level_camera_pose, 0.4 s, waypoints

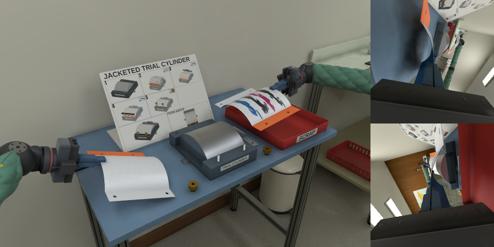R 337 430 1030, -84 12 -53, 11 99 5, 1. L -249 478 643, 80 38 46, 33 -93 19, 1. Base. Camera 597, -1 49 87, 100 2 0
R584607507416512447511599505001 L438619411580538546533407519001 B500500500

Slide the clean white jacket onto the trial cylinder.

R602609521416512447511599505000 L436614410582532547528405516000 B499500500
